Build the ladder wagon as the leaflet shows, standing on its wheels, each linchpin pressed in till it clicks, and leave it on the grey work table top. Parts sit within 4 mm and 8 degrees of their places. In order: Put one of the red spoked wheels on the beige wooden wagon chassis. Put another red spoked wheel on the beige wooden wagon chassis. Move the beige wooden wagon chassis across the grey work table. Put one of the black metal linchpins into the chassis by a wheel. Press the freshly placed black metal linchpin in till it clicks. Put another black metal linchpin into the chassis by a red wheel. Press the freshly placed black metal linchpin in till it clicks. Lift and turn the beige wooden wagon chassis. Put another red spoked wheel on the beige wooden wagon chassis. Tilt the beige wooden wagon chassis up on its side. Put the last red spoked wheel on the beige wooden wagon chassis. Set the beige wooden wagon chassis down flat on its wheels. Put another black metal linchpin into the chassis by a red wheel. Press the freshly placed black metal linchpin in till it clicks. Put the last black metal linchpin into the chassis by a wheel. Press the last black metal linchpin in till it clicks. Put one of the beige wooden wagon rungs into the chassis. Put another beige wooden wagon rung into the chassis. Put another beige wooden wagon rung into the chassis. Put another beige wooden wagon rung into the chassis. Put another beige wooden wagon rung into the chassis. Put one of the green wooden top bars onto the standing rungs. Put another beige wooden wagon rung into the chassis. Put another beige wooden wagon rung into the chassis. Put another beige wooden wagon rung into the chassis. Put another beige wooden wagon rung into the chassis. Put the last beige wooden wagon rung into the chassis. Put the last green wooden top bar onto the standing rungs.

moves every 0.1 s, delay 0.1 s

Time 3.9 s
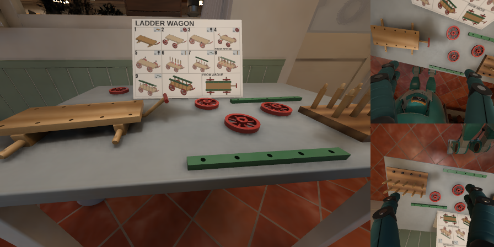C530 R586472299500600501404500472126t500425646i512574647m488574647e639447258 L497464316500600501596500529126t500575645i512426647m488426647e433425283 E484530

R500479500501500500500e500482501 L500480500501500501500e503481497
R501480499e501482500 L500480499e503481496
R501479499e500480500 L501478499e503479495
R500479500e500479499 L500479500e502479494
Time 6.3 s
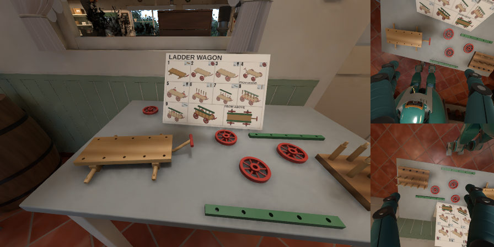C535 R598481278501600500400501490126t500425646i512574647m488574647e641448224 L514474312500600499599500510126t500575645i512426647m488426647e450433279 E495535

hold
hold
hold
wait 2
L496506501500504500500t500495500i500505500m500505500
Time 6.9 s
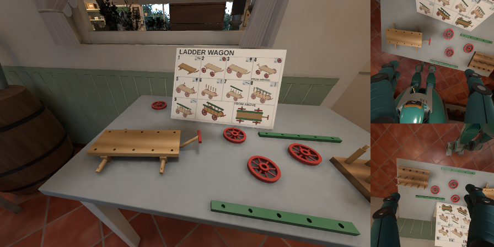C536 R600481274501600500400501494126t500425646i512574647m488574647e641448218 L517473311500600499600500506126t500575645i512426647m488426647e452433281 E497536

L490514502500509500500t500493503i500505502m500505502
L484521503500513500500t500498500i500502500m500502500
L481526504500515500500t500495501i500504501m500504501
L479529504500517500500t500485503i500512503m500512503
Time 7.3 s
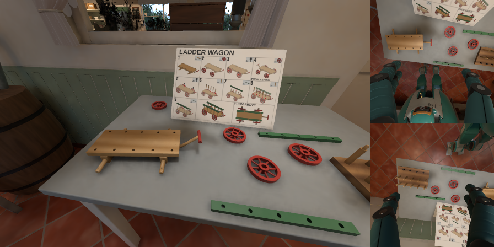C536 R600481274500600500400500494126t500425646i512574647m488574647e641448218 L512481312500600500600500491123t500570647i512430648m488430647e447436283 E497536

L479529504500518500500t500500499i500500499m500500499
L479529504500518500500t500495501i500504501m500504501
L479529504500518500500t500508497i500494498m500494498
L478530504500518500500
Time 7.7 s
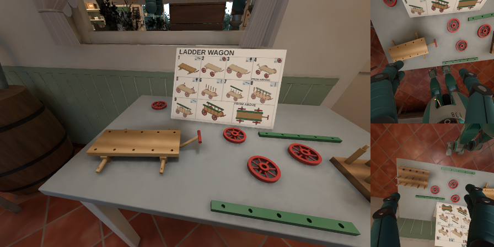C536 R600481274500600500400500494126t500425646i512574647m488574647e641448218 L503494314500600499593500464111t500564648i512435648m488435648e437444285 E497536

L479530505501517500500i500496498m500496498
L479529505501517500500
L479529504500518500500
L478529504500518500500
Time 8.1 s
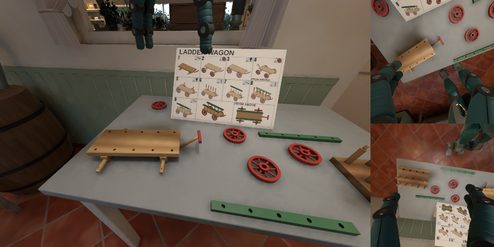C536 R600481274500600500400500494126t500425646i512574647m488574647e641448218 L494507316500600500580500440121t500570646i512432647m488432647e427452285 E497536

L478530504500518500500
L479530504500518500500
L479529504500517500500
L478529504500517501500
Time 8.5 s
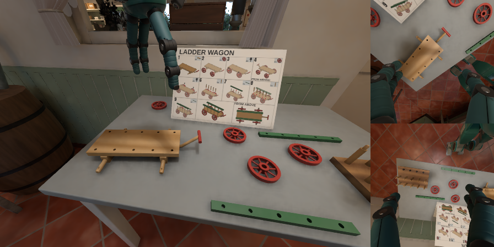C536 R600481274500600500400500494126t500425646i512574647m488574647e641448218 L483522318500600500558500418122t500570645i512431647m488431647e417462283 E497536

L479530504500518500500
L479530505500518500500
L479529505501518500500
L479529504501518500500
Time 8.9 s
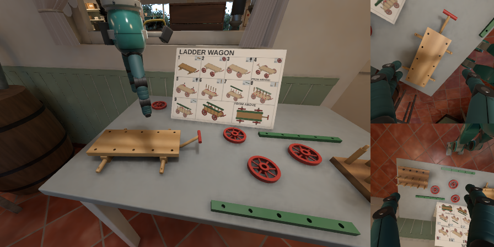C536 R600481274501600500400501494126t500425646i512574647m488574647e641448218 L475534319500600500536500407122t500570645i512431647m488431647e412467281 E497536

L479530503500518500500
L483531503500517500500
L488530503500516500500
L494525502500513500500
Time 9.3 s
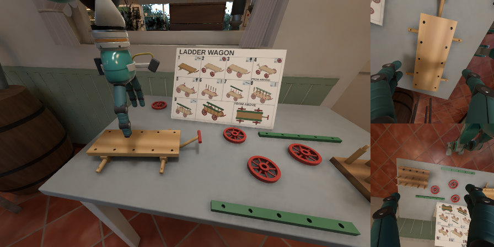C536 R600481274501600500400501494126t500425646i512574647m488574647e641448218 L466547320500600500510500401122t500570645i512431647m488431647e407474279 E497536

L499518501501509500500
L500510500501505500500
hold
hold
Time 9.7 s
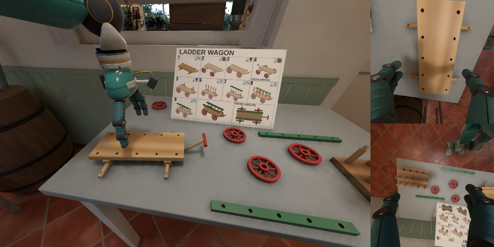C536 R600481274501600500400501494126t500425646i512574647m488574647e641448218 L465554321500600500498500400122t500570645i512431647m488431647e407478278 E497536

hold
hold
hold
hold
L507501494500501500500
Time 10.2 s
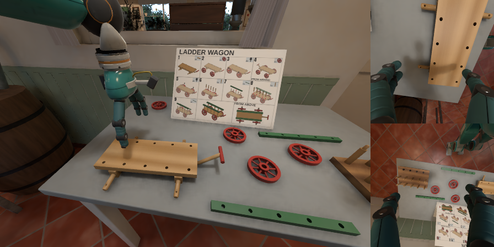C536 R600481274501600500400501494126t500425646i512574647m488574647e641448218 L465554321500600500498500400122t500570645i512431647m488431647e407478278 E497536

L514502486500502500500
L521504479499504501500
L524505475499504501500
L522504478500503500500
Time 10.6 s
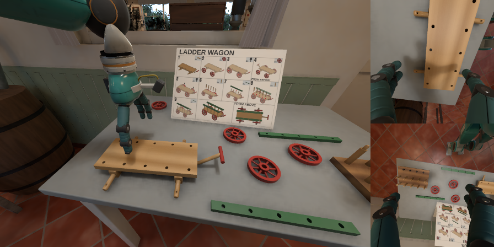C536 R600481274501600500400501494126t500425646i512574647m488574647e641448218 L471555315500600500495500400122t500570645i512431647m488431647e409479279 E497536

L516502484500502500500
L508501492
hold
hold
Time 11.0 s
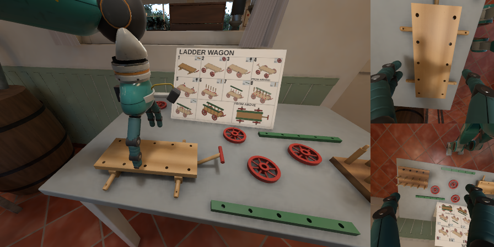C536 R600481274501600500400501494126t500425646i512574647m488574647e641448218 L478556308499600500492500400122t500570645i512431647m488431647e412480280 E497536

L501510499499501499500
L501520498
L501524498
L501522500
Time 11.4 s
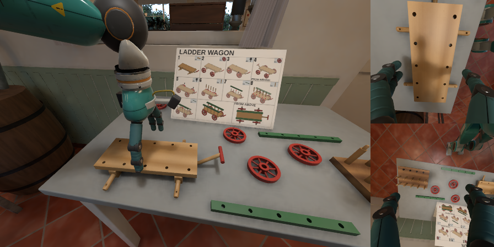C536 R600481274501600500400501494126t500425646i512574647m488574647e641448218 L478561308500600499491499400122t500570645i512431647m488431647e412483280 E497536

L500520500
L500516500t500495500i500504500m500504500
L500509500t500487500i500512500m500512500
L500503500i500512500m500512500
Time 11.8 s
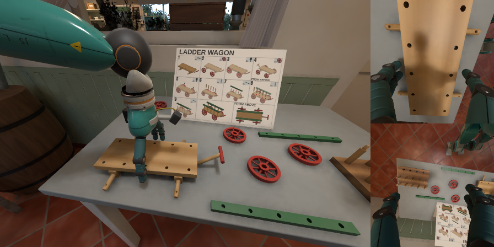C536 R600481274501600500400501494126t500425646i512574647m488574647e641448218 L479569307500600499491499400119t500569646i512432647m488432647e414488280 E497536

L500501500t500492500i500512500m500512500
Lt500499500i500501500m500501500
Lt500495502i500507501m500507501
Lt500482503i500515502m500515502
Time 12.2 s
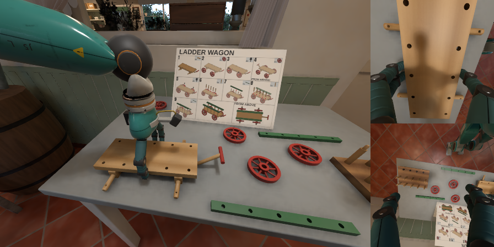C536 R600481274501600500400501494126t500425646i512574647m488574647e641448218 L479570308500600499491499400101t500560645i512442646m488442646e414488279 E497536

Lt500473501i500523501m500523501
Lt500474501
Lt500471499i500526500m500526500
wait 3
R500501501
R500502501500500501500
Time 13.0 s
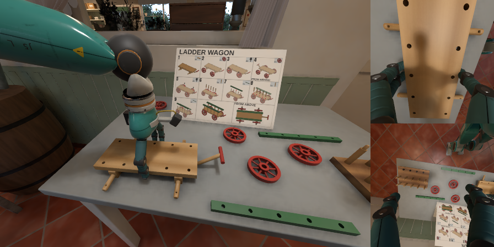C536 R600481274501600500400501494126t500425646i512574647m488574647e641448218 L479570307500600499491499400098t500558646i512443647m488443647e414488279 E497536

R501504502
R501505503500501502500
R500506504
R500508504501500502500e502507501
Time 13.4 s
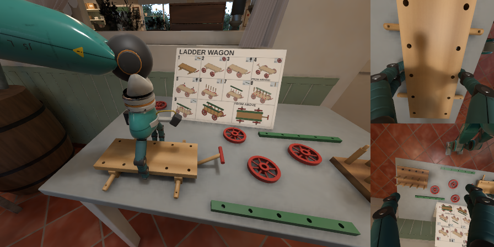C536 R600483275498600500400498495126t500425646i512574647m488574647e641449218 L479570307500600499491499400098t500558646i512443647m488443647e414488279 E497536

R500509505501500502500e503510502
R500510506501500503500e502509502
R499512507500500503500e503509501
R499513507500500503500e502510504
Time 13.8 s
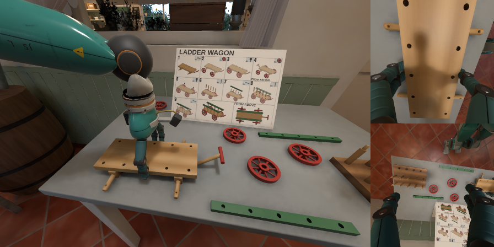C536 R600486277495600501400495495126t500425646i512574647m488574647e642452219 L479570307500600499491499400098t500558646i512443647m488443647e414488279 E497536

R498514508501500503500e502511504
R496515509501500504500e502511504
R495516509501499504500e502512505
R494518510501498504500e501513508
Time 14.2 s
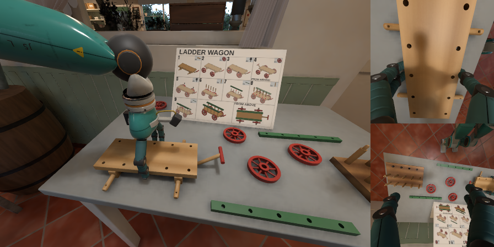C536 R598493281490600501401490495126t500425646i512574647m488574647e643456220 L479570307500600499491499400098t500558646i512443647m488443647e414488279 E497536

R492519511501498504500e502513507
R490519512501498504500e501513511
R488519512501497505500e500513512
R486521512500496504500e499514513 Le500497501
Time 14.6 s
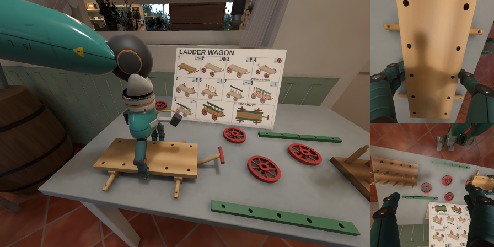C536 R594501286484599502402484491126t500425646i512574647m488574647e643461224 L479570307500600499491499400098t500558646i512443647m488443647e414488280 E497536

R484521512500496504500e497514517
R481519513501495504500e497511516
R480522511501494504500e496512517
R479521511501494503500e496509517
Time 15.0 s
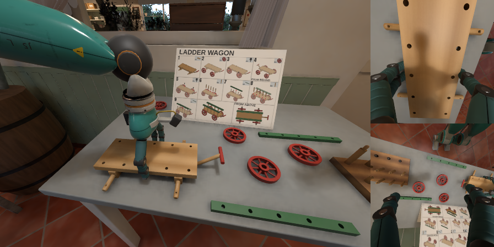C536 R587510291478598500404478484126t500425646i512574647m488574647e642467231 L479570307500600499491499400098t500558646i512443647m488443647e414487280 E497536

R477519511501494502500e494506520
R476519510501493502500e494505519
R476518508501492502500e493503519
R476519507501492501500e492502521
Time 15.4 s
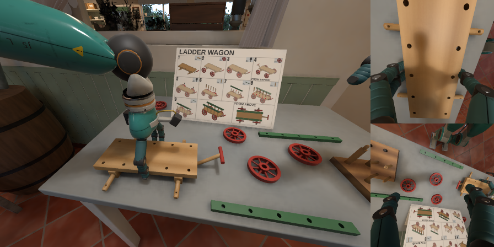C536 R576519296475597499407475474126t500425646i512574647m488574647e640470239 L479570307500600499491499400098t500558646i512443647m488443647e414487280 E497536

R476518506501491500500e491500522
R476516505501491500500e490498521
R477514504501492499500e490496520
R479515503501492498500e490495520
